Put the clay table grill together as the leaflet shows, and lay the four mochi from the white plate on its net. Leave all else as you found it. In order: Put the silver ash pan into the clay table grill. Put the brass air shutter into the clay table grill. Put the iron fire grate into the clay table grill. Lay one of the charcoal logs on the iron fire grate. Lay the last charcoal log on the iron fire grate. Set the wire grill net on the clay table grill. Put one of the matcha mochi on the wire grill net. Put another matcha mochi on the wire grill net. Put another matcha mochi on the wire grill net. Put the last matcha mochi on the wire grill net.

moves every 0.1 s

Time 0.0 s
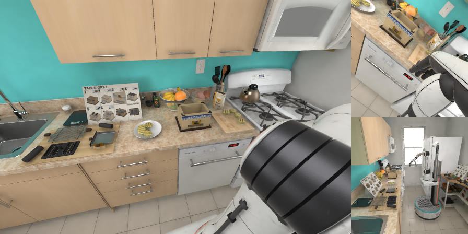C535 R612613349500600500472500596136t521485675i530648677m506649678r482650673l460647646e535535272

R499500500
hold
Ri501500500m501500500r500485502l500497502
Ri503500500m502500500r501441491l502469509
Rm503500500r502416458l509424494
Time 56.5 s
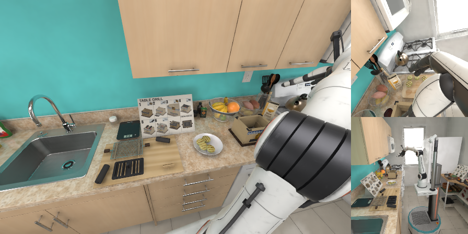C535 R650557400487563577599507512136t522484675i534648677m509649678r486557594l470555584e545537282

R499480499e499479499
R498483499e499479499
R498486499e499482499
R499490500e499487500
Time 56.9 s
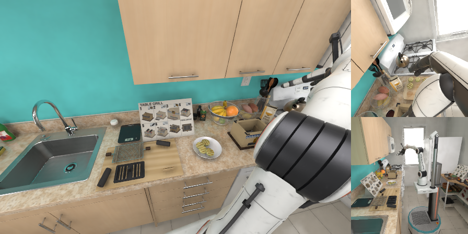C535 R650559400487563576599507512136t522484675i534648677m509649678r486557594l470555584e545538282

R499493500e500493500
hold
hold
hold
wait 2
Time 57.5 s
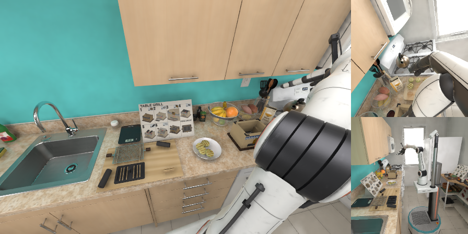C535 R650559400487563577599507511136t522484675i534648677m509649678r486557594l470555584e545538282

hold
hold
R486504499499500499500t499507501i499494501m500498499
R472511499497499499500t499513501i499488501m500492499
R459515500496499499500t500516501i500485501m500488500
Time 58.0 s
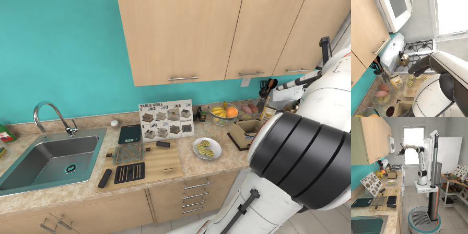C535 R642563400487565575599506512126t521494676i533639678m509644677r486557594l470555584e541537279

R452518500495500499500t500513500i500487500m500487500
R450520500494500499500t500513500i500488500m500487500
R449520500494499499500t500514500i500488500m500488500
R449521501494498499500t500514500i500487500m500488500
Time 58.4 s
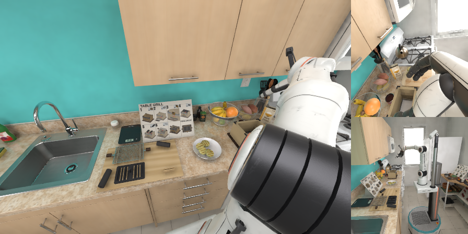C535 R623571400489570571599505511097t521509676i533625678m509630678r486557594l470555584e530535271

R450521501493498499500t500506500i500489500m500488500
R449521501493499500500t500504500i500495500m500488500
R449521500494499500500t500503500i500497500m500495500
R450521500494498499500t500499500i500499500m501500500
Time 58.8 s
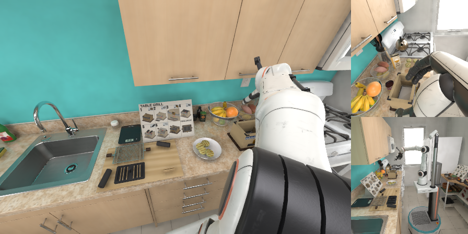C535 R599582400490576564599504512076t521518676i533615678m509616678r486557594l470555584e524535262

R450521500494498499500t500506500i500496500m500498500r500500499l500500499
R449522500493498500500t500501500i500499500r500500501l500500501
R449522499493499500500t500506500i500497500r500500499l500500499
R450522498494499500500t500499500i500502500r500500501l500500501
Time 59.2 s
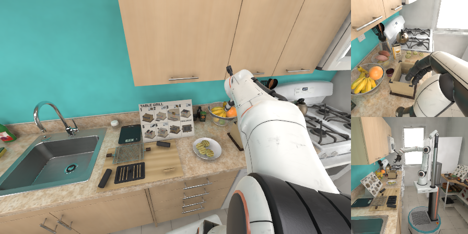C535 R577592399491582557599502512071t522521677i533612678m509614678r486557593l470555584e524536256

R450522497494498500500
R451522496494498500500
R450522495494498500500
R449523494493498500500t500499500l501500500
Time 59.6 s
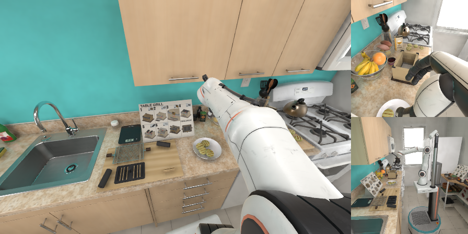C535 R556602396492586550599502513073t521519676i533614678m509614678r486557594l469555585e527536253

R450523493493499500500
R451523493494499500500
R451523493494498500500
R451523493493498500500
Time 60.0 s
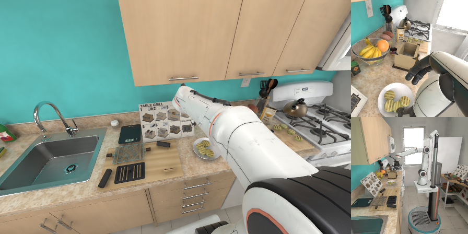C535 R534612393493590543599501514074t521519676i533614678m509614678r486557594l470555585e530536258

R451523492493499500500
R450523493494499500500
R450523493494498500500
R451523492493498500500
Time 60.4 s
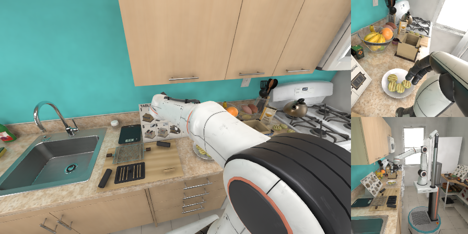C535 R513622389495594535599499515074t521519676i533614678m509614678r486557594l470555585e529535267

R451523490493499500500
R451523489494499500500
R451523489494499500500
R452522488494499500500
